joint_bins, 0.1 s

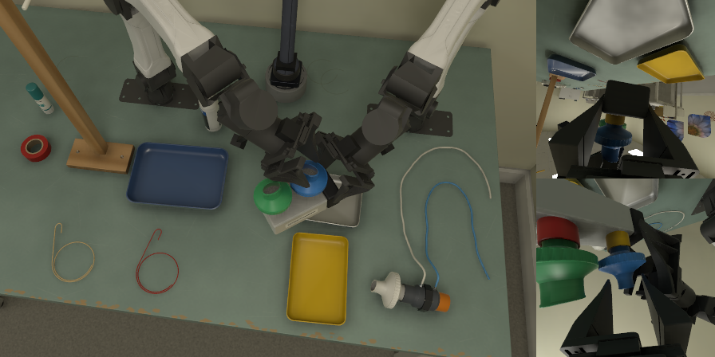R joints 47 5 96 25 64 -16, 326 77 209, 18 83 -53, -97 23 3, 50. L joints 27 -27 137 20 70 -19, 310 120 125, 47 -64 -61, 81 58 3, 64. Camera 705 73 982, -42 -8 -91, -14 99 -2

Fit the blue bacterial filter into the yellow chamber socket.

126 124 128 132 126 127 169 128 128 128 128 128 128 182
